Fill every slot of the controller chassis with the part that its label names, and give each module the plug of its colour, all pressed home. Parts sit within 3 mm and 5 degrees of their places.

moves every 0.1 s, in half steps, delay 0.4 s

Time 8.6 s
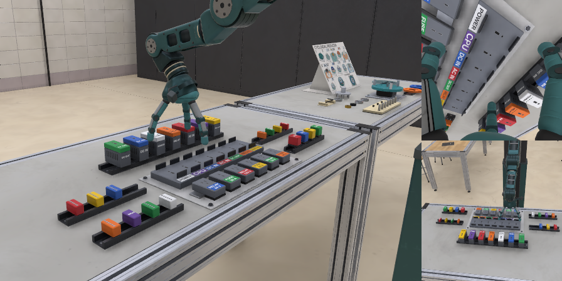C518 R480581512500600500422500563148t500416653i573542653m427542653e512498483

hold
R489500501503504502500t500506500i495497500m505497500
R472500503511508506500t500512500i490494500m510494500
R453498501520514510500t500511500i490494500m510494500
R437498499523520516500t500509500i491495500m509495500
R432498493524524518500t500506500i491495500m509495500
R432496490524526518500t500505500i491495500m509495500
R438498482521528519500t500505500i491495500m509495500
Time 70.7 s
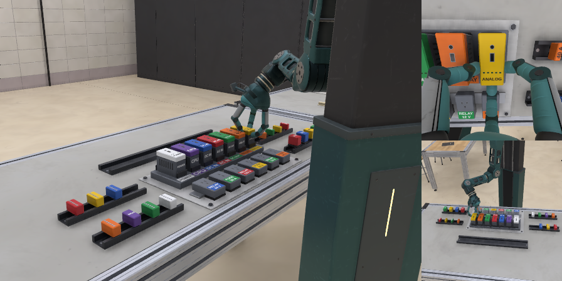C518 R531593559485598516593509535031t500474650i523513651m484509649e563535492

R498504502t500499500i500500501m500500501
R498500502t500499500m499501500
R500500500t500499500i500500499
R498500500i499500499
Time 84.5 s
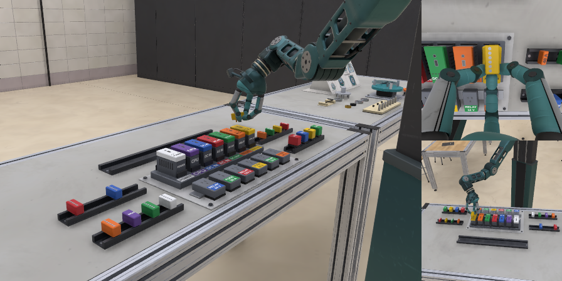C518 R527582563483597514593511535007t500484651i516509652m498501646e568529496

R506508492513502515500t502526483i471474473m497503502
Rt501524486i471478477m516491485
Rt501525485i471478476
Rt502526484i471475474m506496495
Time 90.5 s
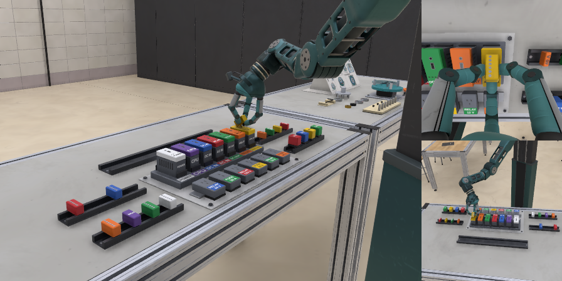C518 R526585563484598513593511535016t500483651i515509652m488507649e567528497

Rt501510496i490488493m498502501
Rt501507497i492492495
Rt500502499i497497499m501500500
Rt500499500i501500500
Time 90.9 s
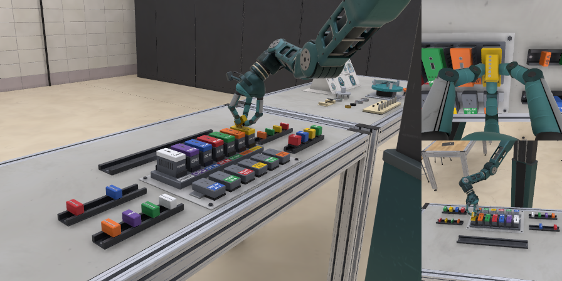C518 R527585563484598513593511535018t500482652i516509652m486508650e567528497

hold
hold
hold
R500496500
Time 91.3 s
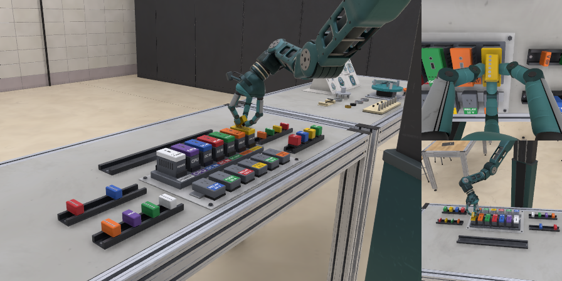C518 R527585563484598513593511535020t500481652i516509652m485509651e567528497

R500492500
R504490496t500502499
R510492491i498499499
R525494479
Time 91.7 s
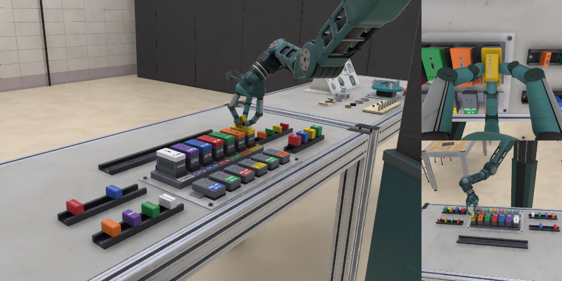C518 R526585563484598513593511535021t500480652i517510652m486508651e567528497

R538496470
R542502464
R538506466i497499499
R523510479t500502499
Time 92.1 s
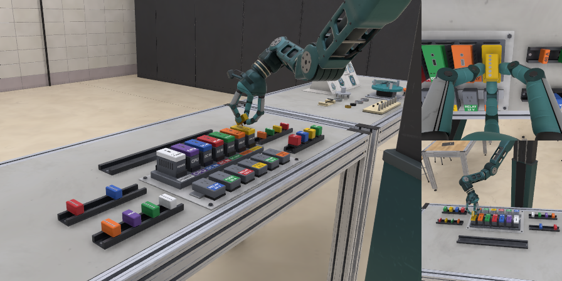C518 R528583562484598513593511535020t500481652i517510652m486508651e568529496

R508512492
R504512498
R504510496i497498499
R506506494
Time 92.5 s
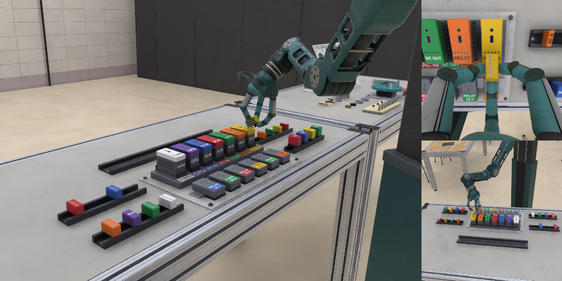C518 R536583555484598513593511535020t500481652i517510652m486508651e572537489

R506506494
R506508494
R506510496t500502500m501499499
R504510496i496498499
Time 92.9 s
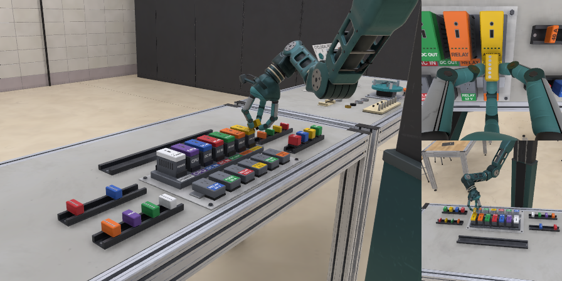C518 R537585554484598513593511535020t500481652i517510652m486508651e573538488

R504508496
R502506498t500503499m502499498
R500502500m502499499
Rm502499499
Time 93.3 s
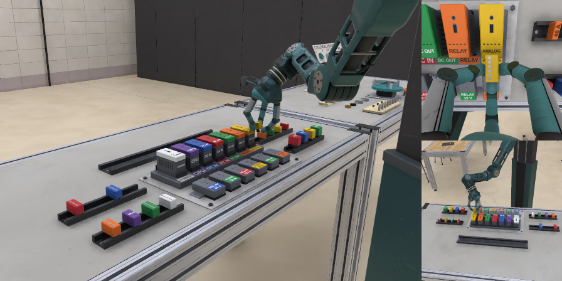C518 R538587553484598513593511535021t500481652i517510652m485509651e574540487

Ri496498498
hold
Rt500502500i497498499m497502502
R500490500t500512495i485491492m510494495
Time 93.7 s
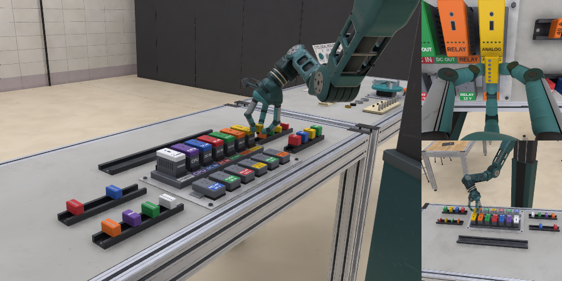C518 R539588553484598513593511535020t500481652i517510652m486508650e574540486

R500474500t500523487i472484481m524486484
R488468509502498500500t500530481i464479471m531482475
R471474525502498502500t500528482i467481473m527484478
R456484538502498504500t500527483m526485479
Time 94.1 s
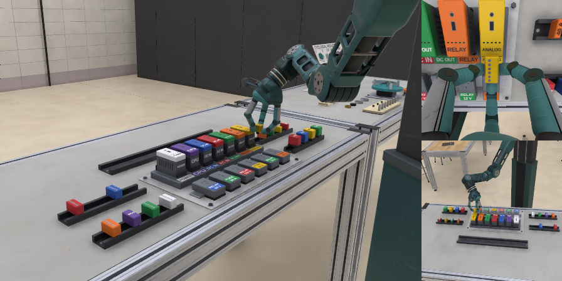C518 R539588553484598513593511535020t500481653i516509652m485509651e574540486

R448492545m526485480
R454502538502500502500
R471508525504500502500t500530480i464478468m530483475
R488510509t500533477i460477463m533481470
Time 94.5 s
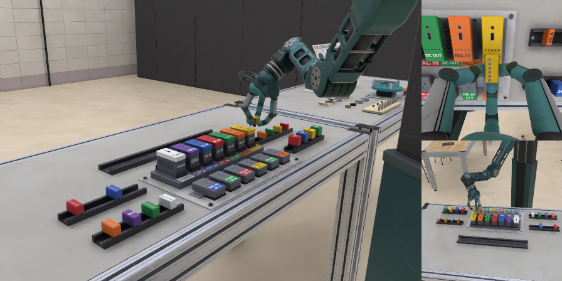C518 R535582556483598514593511536015t500483651i515509652m489507649e573538489

Rt500529482i465479471m528484478
Rt500527483i467480473m525485480
Ri467480473
Ri467480473
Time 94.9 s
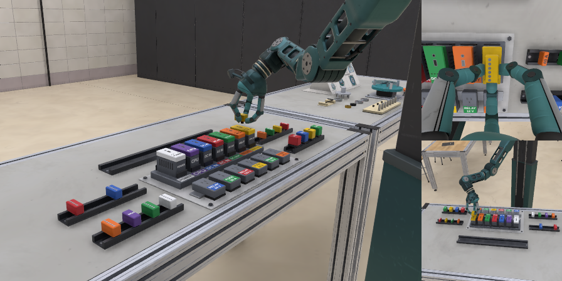C518 R527583563481597515592512536015t500483651i515509652m489506649e568530496

R500504502
R500510502502500504500
R500512502i467480473m525485481
R500510502i467480473
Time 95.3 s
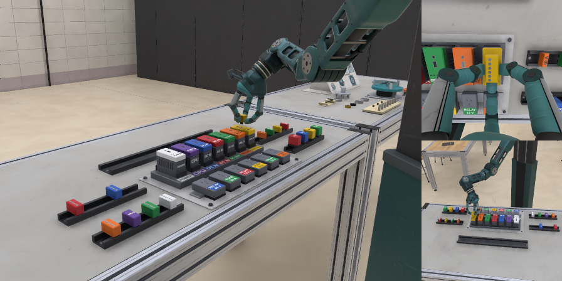C518 R527583563481597516592512536015t500483651i515509652m489506649e568530496

R498508502i467479473
R498510500i467479473
R498512500498500498500i467479473
R500514502494500494500i468479473
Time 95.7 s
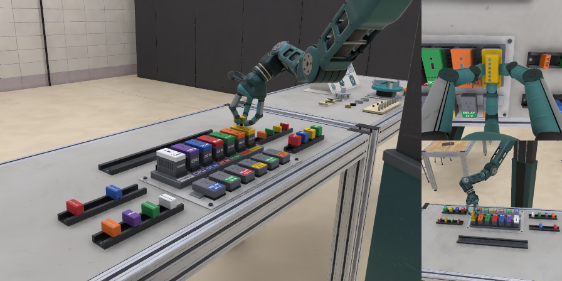C518 R526585563479596516592514536015t500483651i515509652m489506649e568530496

R500514502492500492500t500529482i466478471m527484479
R498514502t500532479i463476465m531482474
Rt500535475i460475459m534480468
Rt501536473i459474457m536480466
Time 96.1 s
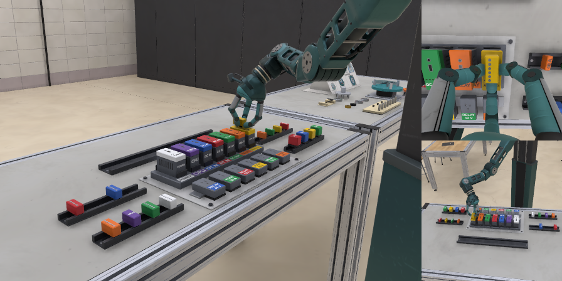C518 R526587563481597515592513536015t500483651i515509651m489506649e568528497

Ri459474457
R498518504496500496500i459474457
R496524506493500490500i459474458
R496530506493500488500i459474458
R496536508t500535475i458476459m536479464
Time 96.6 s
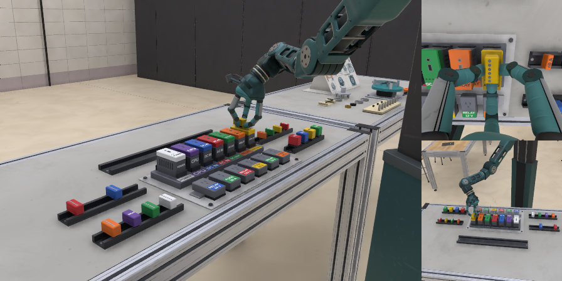C518 R526587563482597514592512536014t500483651i515508651m489506649e567526498

R496538506
R496536506496502496500
hold
hold
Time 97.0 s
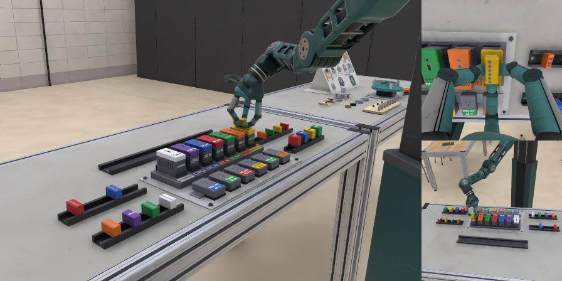C518 R526587563486598511593509536014t500483650i514508651m489506649e565521502

R496526506498500494500t500526484i468481475m528484477
R496516504498500492500t500508496i489494495m509495495
R496510502t500499500i500500501m500500501
R498506502498502494500t500499500i501500500m499500500
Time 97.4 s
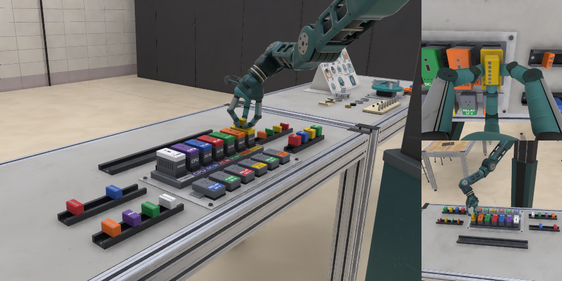C518 R526588563486599510593509536014t500483650i514508650m489506648e565519503

R498504500t500499500i501500500m499500500
R498500500t500499500i501500500m499501500
Ri501500500
Ri500500499
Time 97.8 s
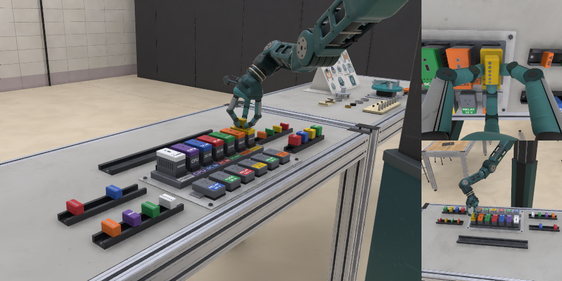C518 R526588563489599510593506536018t500481650i516509651m488507650e564523501

R500500502
R500498500
R502494500502500504500t500500499m500500499
R502492498504500508500
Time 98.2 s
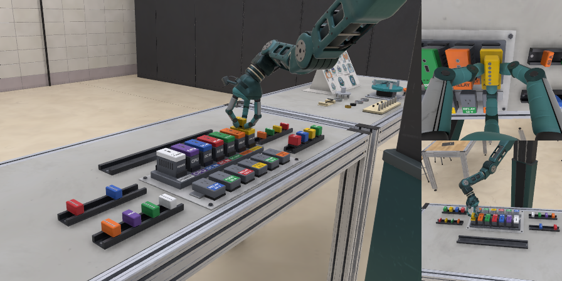C518 R526588563491599510593505535021t500479651i517510652m487508649e564523501

R504490498505500510500
R504490496504502508500
R502492498502502506500
hold
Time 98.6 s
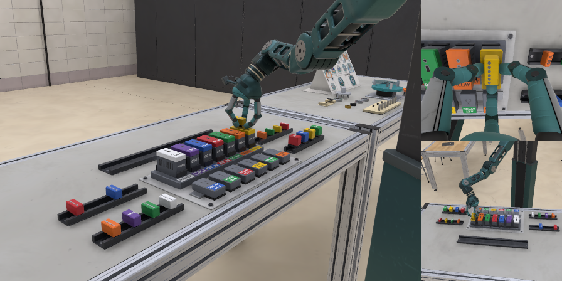C518 R526587563490599510593506535021t500479651i517510651m487508649e565523500

hold
hold
hold
R493490490t500498503i500500502m495503504
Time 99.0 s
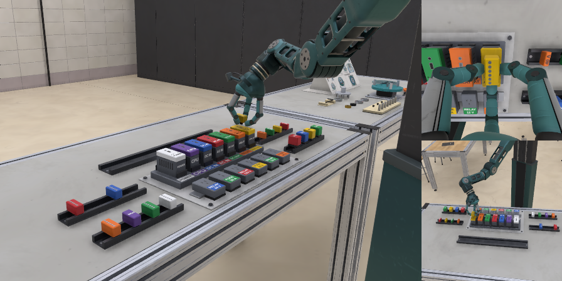C518 R527585563484598513593510535021t500479650i517510651m487508648e567528497

R481480475500500498500t500500503
R460484452t500501502i500500501
R441496431500498498500t500513494i483490491m516491492
R432504419t500501500i501500500m500500501
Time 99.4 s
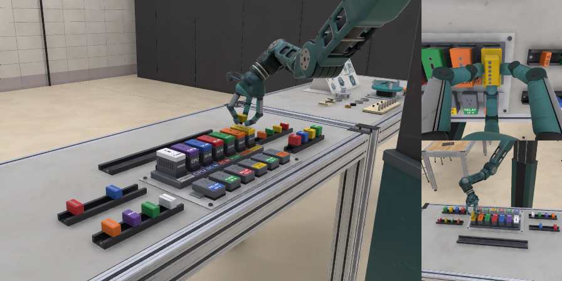C518 R526585563484598513593511535021t500479650i517510651m486508649e567528497

R428504414498500496500m497502502
R428502414t500494503
R428502414498500496500
R430504414498500496500
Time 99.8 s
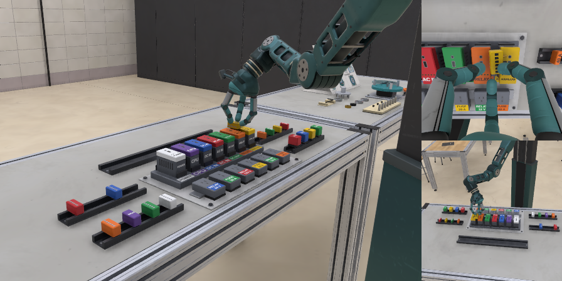C518 R519582554485598513593510535017t500482651i514508651m485508651e564535490

R428504414498500496500
R428504414498500496500
R428502416498498496500
R430504414496498496500
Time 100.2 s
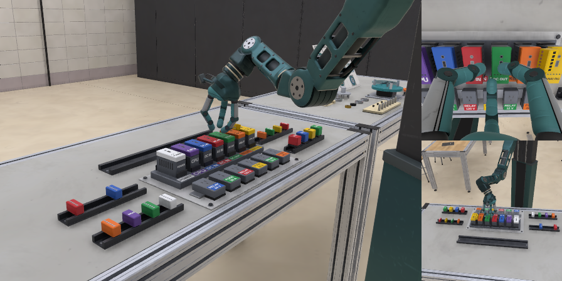C518 R503583534488599512593507535024t500480653i518510652m483510653e556543476

R428502414496500496500
R428504414498500496500
R428502416498500496500
R430506416
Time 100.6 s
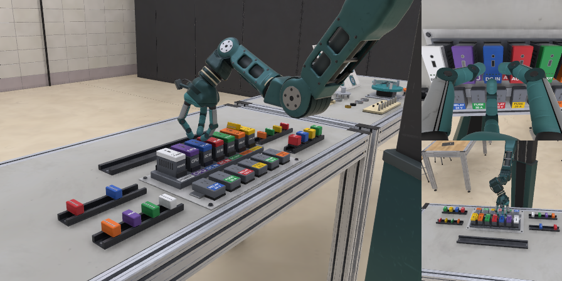C518 R488584516491599511593504535024t500479653i518510652m483510653e550545467

R430510416498500498500
R430520416498498498500
R434530419498498498500
R443548429498500498500
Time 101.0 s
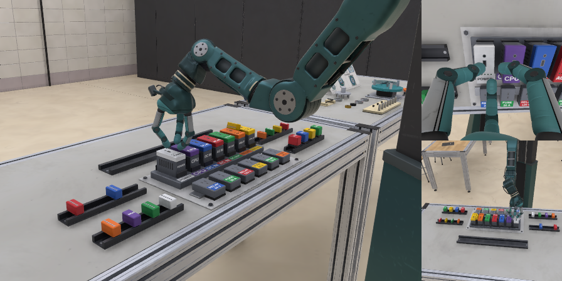C518 R475584501495599510594502535024t500479653i518510652m483510653e544545462

R455562444
R472562467500500500500
R487550487
R498530498
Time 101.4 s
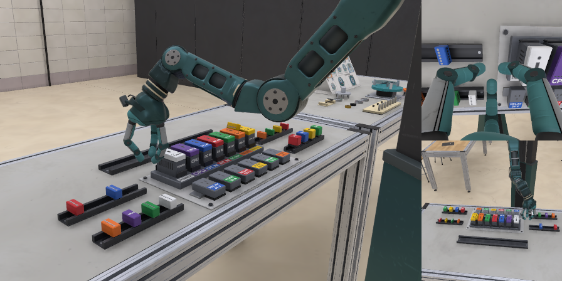C518 R459589481497600508593500536024t500479653i518510652m483510653e535542454

hold
hold
hold
R500480500t500498500i502501500m497502500
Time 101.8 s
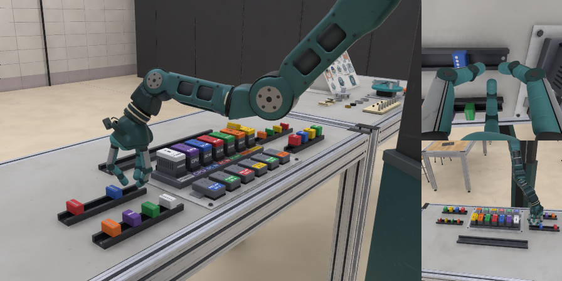C518 R454600475498600508593499536024t500479653i518510652m483510653e533541452

R500460500t500492500i507504500m493504500
R500450500t500487500i511506500m488507500
R498452502t500487500i511507500m488507500
R487450513504502504500
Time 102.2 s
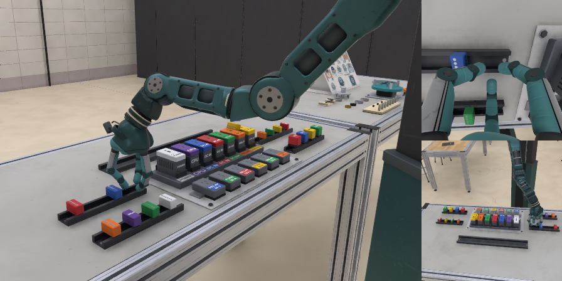C518 R454602475498600508593499536024t500479653i518510652m483510653e533541452

R477448527508502508500
R468436538511504513500
R462420548513504517500
R463412554515506519500
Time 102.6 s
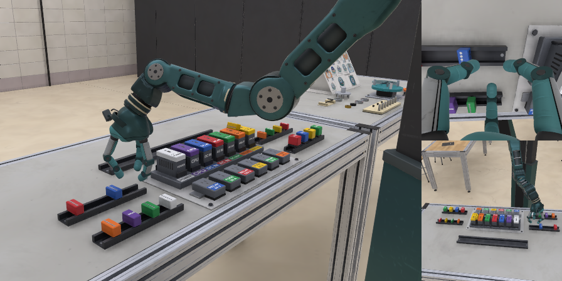C518 R454593475497600508593500536048t500467653i528516652m472516653e533541452

R469410559515506519500
R475412559517508517500
R479412561517510517500
R485412563519510515500
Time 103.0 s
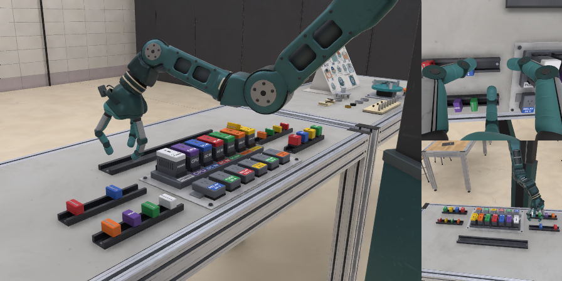C518 R447579483489598516594505534056t500464653i531518652m468518653e529538455

R495416568519512513500
R504420572519514513500
R516428579519516511500
R530446586520518505500
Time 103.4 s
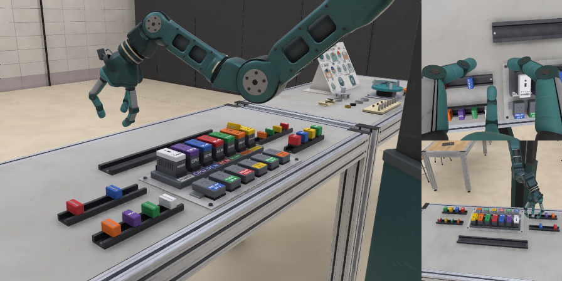C518 R441558497477593529595515529056t500464653i531518652m468518653e525532460

R544466588520520499500
R556492585516522493500
R564516579515522489500
R571538570511520483500
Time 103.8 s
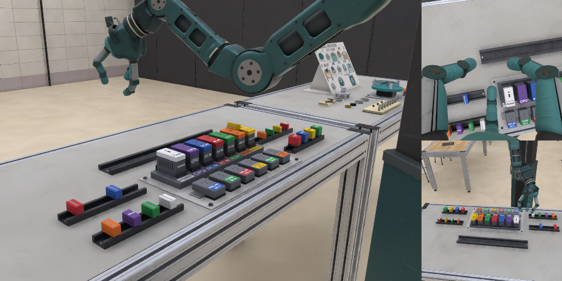C518 R442542513473586544596519521056t500464653i531518652m468518653e525529464

R575550562507520480500
R577558554505518480500
R578562546503516478500
R578564540503516478500
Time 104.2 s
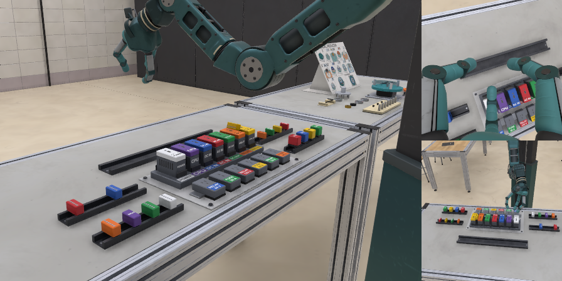C518 R453541529484581556599513510056t500464653i531518652m468518653e527530468

R578564534503516478500
R583566530501514476500
R585562528501514476500
R589558526501514476500
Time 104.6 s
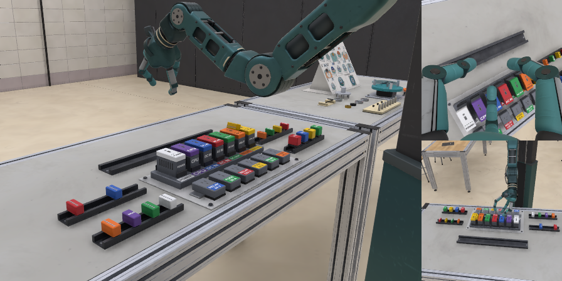C518 R469552541503580560600498497056t500464653i531518652m468518653e533534470

R591554527501516476500
R595544529503516476500
R595532531505516478500
R583516530507514482500
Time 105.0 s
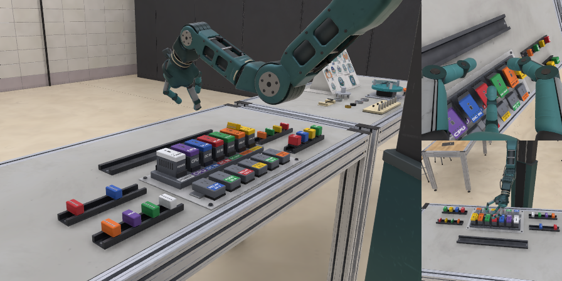C518 R489567548525576559597480485056t500464653i531518652m468518653e540539470

R565506527509512486500
R535516518506506492500
R512530507502502496500
R500526500
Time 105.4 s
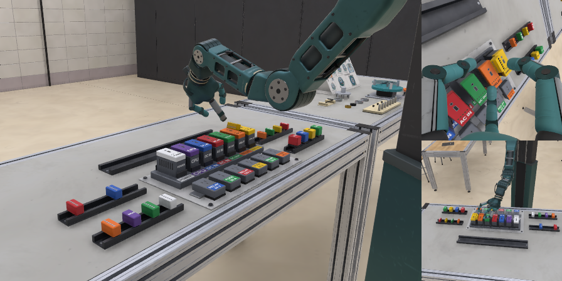C518 R509575554543570557590466474056t500464653i532518652m468518653e546542470

hold
hold
hold
R509512510
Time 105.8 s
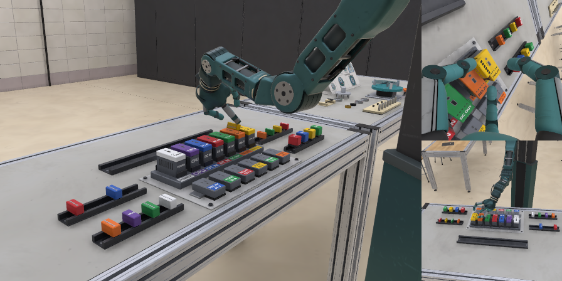C518 R516579557549565558587462469056t500464653i532518652m468518653e547543470

R517522521
R519524523
R513518519
R507510510
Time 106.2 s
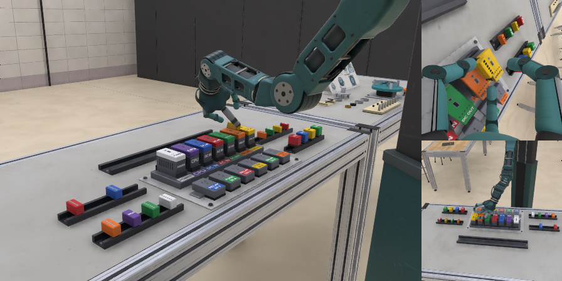C518 R516580557549565558587462469056t500464653i532518652m468518653e547543470

R504504504500500500500
hold
hold
Rt500503500i498499500m503498500
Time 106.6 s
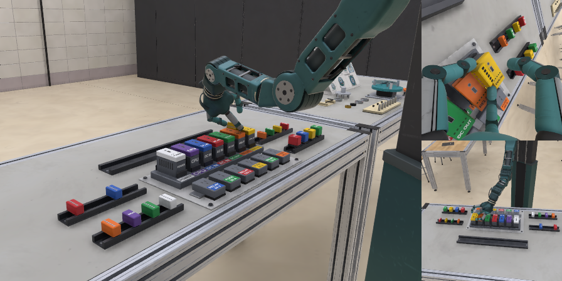C518 R519585562549565558587462469056t500464653i532518652m468518653e549542472

Rt500505500i496497500m505497500
Rt500505500
R500500500t500505500i496498500m505497500
Rt500504500i496498500m504498500
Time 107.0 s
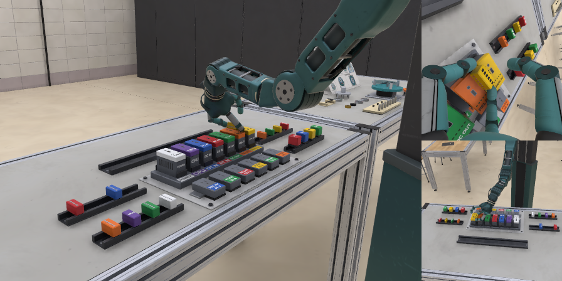C518 R519585562549565558587462469056t500464653i531518652m468518653e549542472

Rt500503499i497498499m504498498
Rt500506497i494496497m508495496
Rt500508497i492496497m510494496
hold
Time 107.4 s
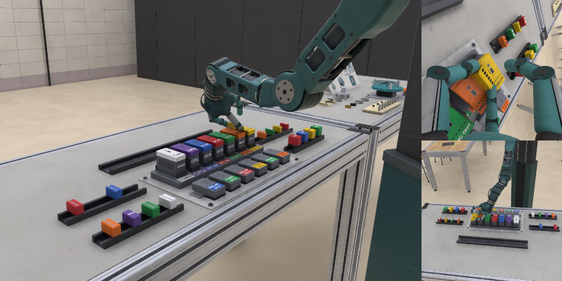C518 R519585562549565558587462469046t500469653i527516652m473516653e549542472

Rt500508498i496498499m510494497
hold
hold
R500498500
